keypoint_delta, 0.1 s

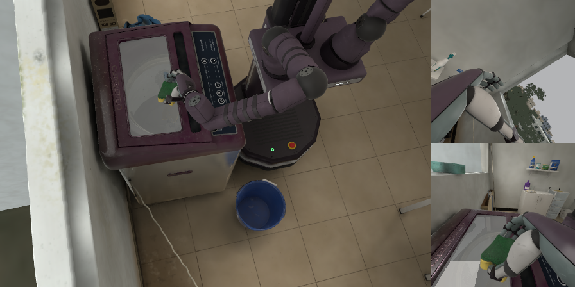R -88 1325 691, -53 83 17, 9 -15 99, 70, tips 16 0 140, 21 84 140, 4 85 140, -13 82 137, -28 82 121. L 684 831 511, -97 -10 -23, -23 1 97, 114, tips 15 24 137, 21 -109 141, 4 -109 141, -13 -110 136, -28 -111 118. Camera 2386, 7 94 34, 100 -7 0

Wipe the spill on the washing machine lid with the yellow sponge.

R524548522503498521504502490t499504500i500498500m500498500r500498500l500501500 L500500500500500500499500500
